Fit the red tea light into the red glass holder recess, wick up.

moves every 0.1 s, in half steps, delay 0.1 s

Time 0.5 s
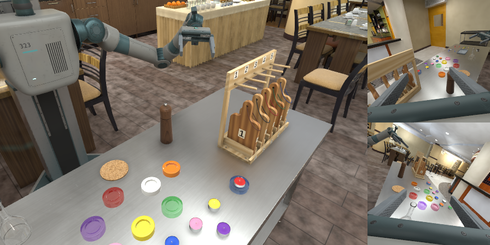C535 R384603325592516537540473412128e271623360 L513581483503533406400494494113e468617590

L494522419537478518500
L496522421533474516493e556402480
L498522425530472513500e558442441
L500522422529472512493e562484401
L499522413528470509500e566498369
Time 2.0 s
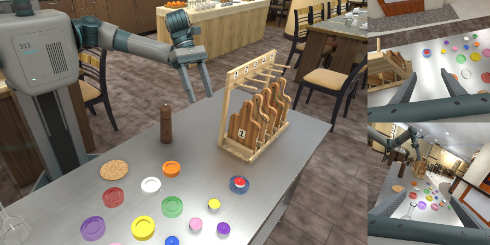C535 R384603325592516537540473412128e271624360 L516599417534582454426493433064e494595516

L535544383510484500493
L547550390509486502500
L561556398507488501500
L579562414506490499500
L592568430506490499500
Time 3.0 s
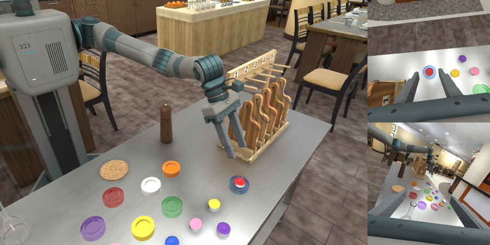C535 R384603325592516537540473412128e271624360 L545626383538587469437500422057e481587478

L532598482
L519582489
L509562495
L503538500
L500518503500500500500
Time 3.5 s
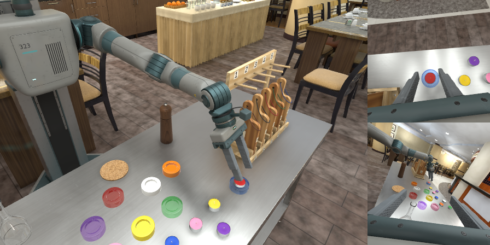C535 R384603325592516537540473412128e271624360 L549641379539587469438500422057e476589471

hold
hold
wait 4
L497496508
hold
hold
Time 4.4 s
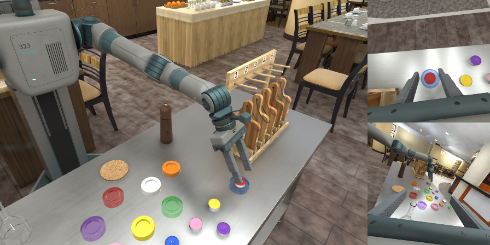C535 R384603325592516537540473412128e271624360 L549642379539587469438500422057e476590471

hold
L496510505
L496522505
L496532505
L496534505
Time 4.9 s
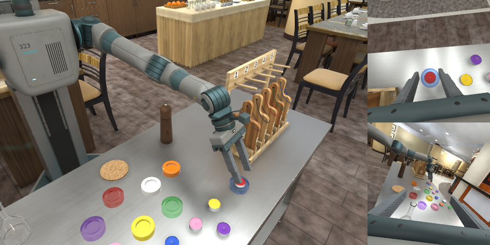C535 R384603325592516537540473412128e271624360 L549644380539587469438500422057e476591472

L496528505
L496522505
hold
hold
hold
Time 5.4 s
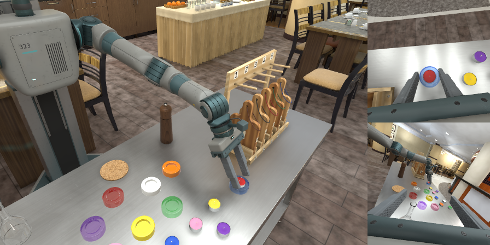C535 R384603325592516537540473412128e271624360 L549650380539587469438500422057e475594472

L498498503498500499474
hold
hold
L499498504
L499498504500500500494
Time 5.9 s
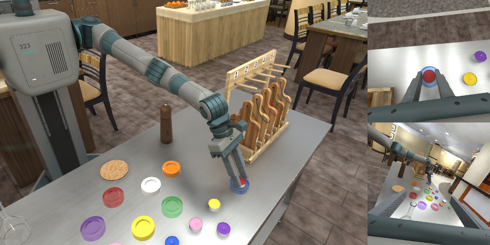C535 R384603325592516537540473412128e271624360 L549650380539587469438500422037e475594472

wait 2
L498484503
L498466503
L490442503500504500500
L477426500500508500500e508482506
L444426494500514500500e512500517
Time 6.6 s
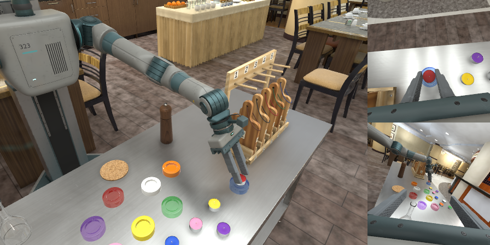C535 R384603325592516537540473412128e271624360 L548643380539587469437500423037e477592474

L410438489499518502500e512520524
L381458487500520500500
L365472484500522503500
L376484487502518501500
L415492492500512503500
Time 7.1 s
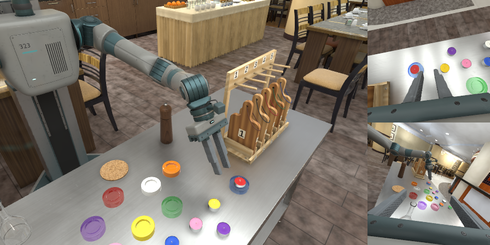C535 R384603325592516537540473412128e271624360 L526633376535586464427500432031e479598480

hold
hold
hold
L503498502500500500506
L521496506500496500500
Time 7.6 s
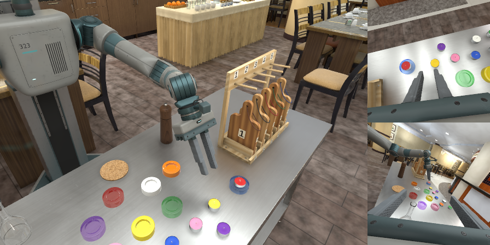C535 R384603325592516537540473412128e271624360 L521633376533587463425500433037e479599480

L542498507500494500508
L571498512500488500500
L593500514500486500507
L609504516500484500500
L609510516502482501504
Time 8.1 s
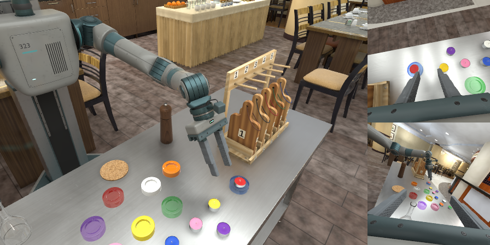C535 R384603325592516537540473412128e271623360 L535634377535587466430500428052e479594477

L593524517500484500500
L569538513500486500500
L543544510500490500500
L525540507
L511526506500496497500
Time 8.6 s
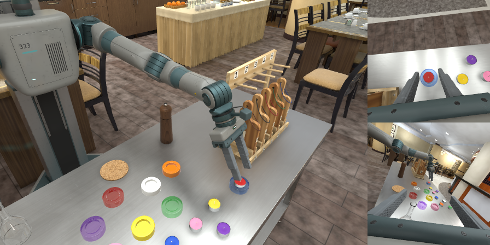C535 R384603325592516537540473412128e271623360 L549641379536588470437499422056e475587469

hold
hold
hold
hold
L496510505
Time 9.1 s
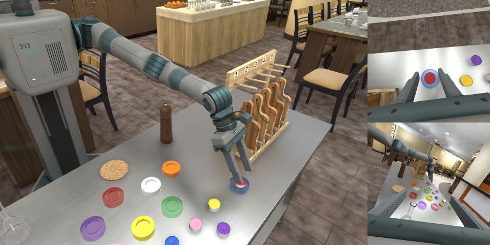C535 R384603325592516537540473412128e271623360 L550643379538587470438500422056e474588469

L496522505
L498532506
L499532504
L498526503
L496520505
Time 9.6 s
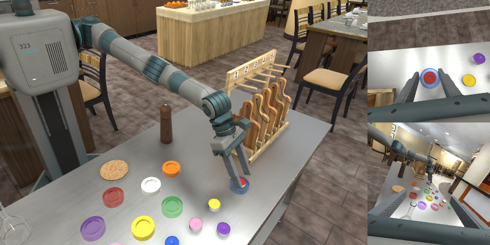C535 R384603325592516537540473412128e271623360 L550649379538588470438500422056e474591469

L496512505
hold
hold
L499498504500500500475
hold
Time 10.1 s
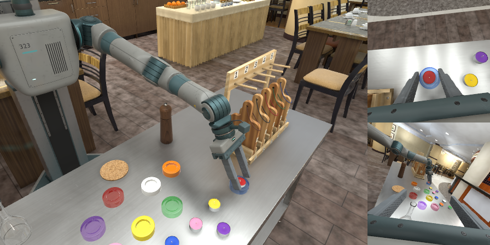C535 R384603325592516537540473412128e271623360 L550650379538588470438500422041e473591469

hold
hold
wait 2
L496482505
L496466505
L489440504500504500500
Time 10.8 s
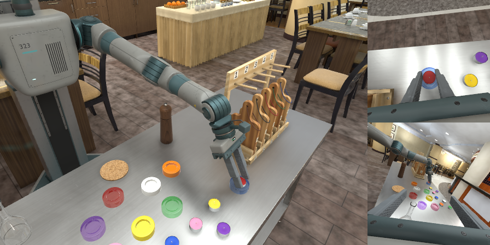C535 R384603325592516537540473412128e271623360 L550649379538587470438500422037e474591469

L476424502499508502500
L444422497499514502500
L411434491499518502500e520524536
L380454488502520501500
L363470485502520501500
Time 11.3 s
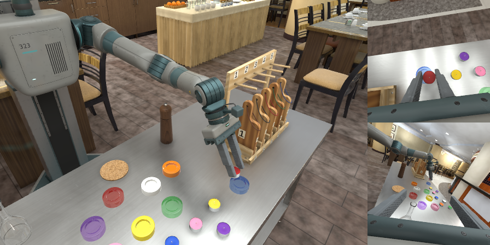C535 R384603325592516537540473412128e271624360 L538635377535587466431500428037e478593476

L355480481502522501500
L352488482500522503500
L354490483500522503500
L353492484500522503500
L352494482500522503500
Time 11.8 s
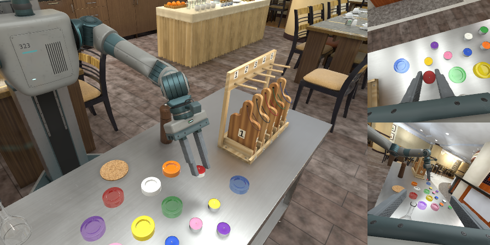C535 R384603325592516537540473412128e271624360 L508632373530587462421500439037e478600479

L351496480500522503500e475530480
L351500480500522503500e470532474
L351502483502524501500
L351504483502524501500
L354504483500524500500
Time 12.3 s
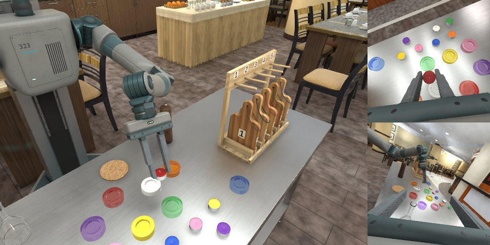C535 R384603325592516537540473412128e271624360 L478632369523588458412500452037e473606475

L355506484499522502500
L363510485499522502500
L379522487500520503500
L399534490502518501500
L429546493500514500500
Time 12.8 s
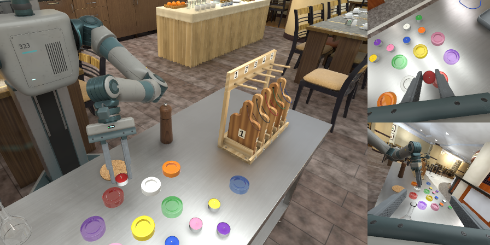C535 R384603325592516537540473412128e271624360 L451636365516588455406500466037e466611469

L457552497500510500500
L479548501
L493538502499504502500
L498524503
hold
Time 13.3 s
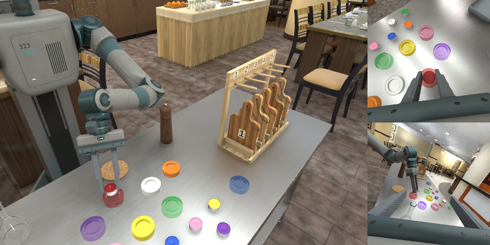C535 R384603325592516537540473412128e271623360 L446645364514588454405500470037e464616470

hold
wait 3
L502496501
hold
hold
hold
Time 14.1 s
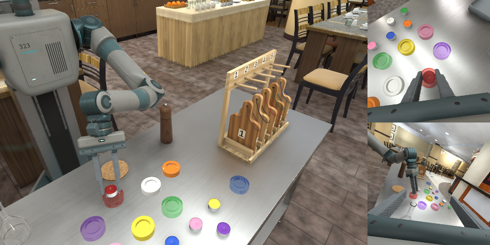C535 R384603325592516537540473412128e271624360 L446645364514588454404499470037e464616470

L503504502
L504510501500500497500
L505516504
L503516502
L500516503
L500514503
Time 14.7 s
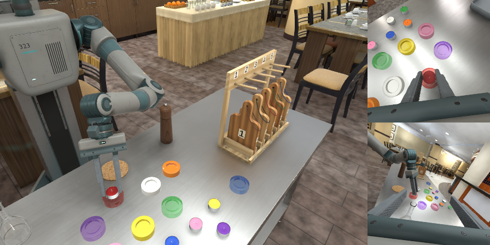C535 R384603325592516537540473412128e271624360 L446648364515588454404501471037e464617471

L500512503
L500508503
hold
hold
hold
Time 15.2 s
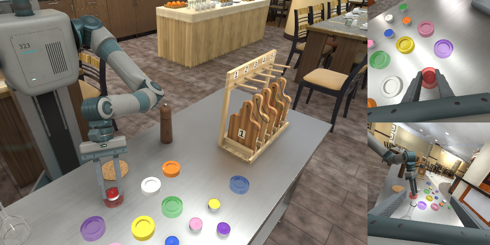C535 R384603325592516537540473412128e271624360 L446650364515588454404501470037e463619471

L500498503500500500519
hold
hold
hold
L499494502
L499480502
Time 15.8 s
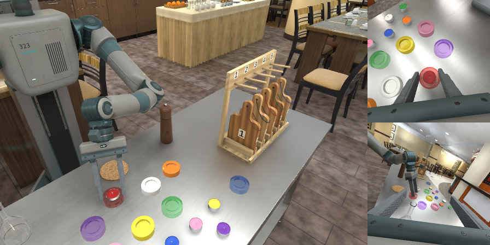C535 R384603325592516537540473412128e271624360 L447650364515588454404501471056e463618471

L499462504500500500504e499488489
L498434509
L495414516500500500507
L490400533
L484396551500500500507e538436504
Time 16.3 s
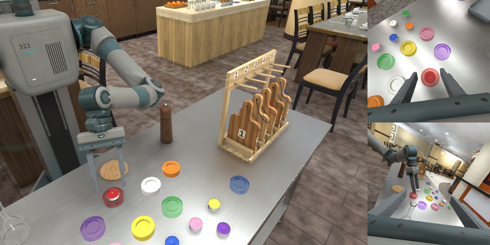C535 R384603325592516537540473412128e271624360 L446638366515588454404501471066e465613469

L481400564e547426514
L480406568500500500507e554414519
L482422562e542428517
L486440550e533436513
L490464533e519460508
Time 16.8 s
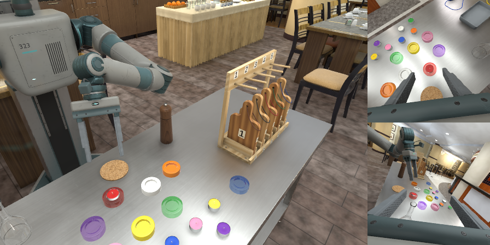C535 R384603325592516537540473412128e271623360 L442620378515587453404501470080e474599472

hold
hold
hold
hold
hold
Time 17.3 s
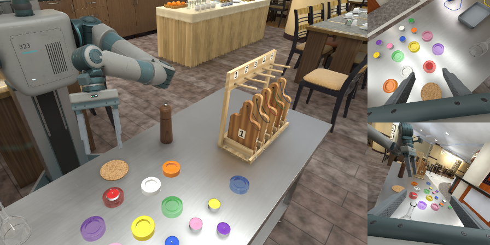C535 R384603325592516537540473412128e271624360 L441618379515587454404501470080e476596473

hold
hold
hold
hold
hold
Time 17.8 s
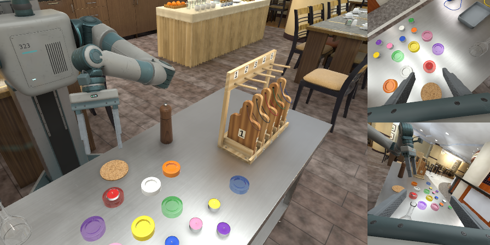C535 R384603325592516537540473412128e271624360 L441618379515588454404501470080e476596473

done
